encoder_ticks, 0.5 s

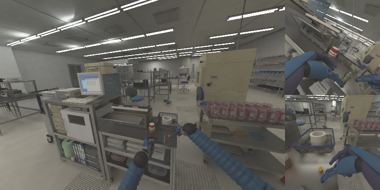R joints 63 20 -52 92 28 -69 90, 895 55 43, 20 61 -77, 93 -37 -6, 25, tips 16 11 145, 15 68 142, 6 35 80, -9 32 70. L joints 19 12 -12 120 -8 -52 100, 780 164 51, 76 -60 -26, -63 -78 -3, 43, tips 15 -13 144, 24 -71 142, 7 -71 142, -9 -31 71. Torso joints 239. Camera 150 32 581, 91 35 -24, 35 -94 -5
2763,2273,1458,3093,2365,1260,3077,25,16,11,145,15,68,142,6,35,80,-9,32,70,2267,2189,1908,3418,1959,1461,3187,43,15,-13,144,24,-71,142,7,-71,142,-9,-31,71,239

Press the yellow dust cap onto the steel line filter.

2760,2238,1443,3045,2339,1287,3082,16,15,17,144,15,65,142,6,34,80,-9,32,70,2318,2188,1854,3344,1913,1474,3248,36,15,-16,144,24,-68,142,6,-67,141,-9,-31,70,240
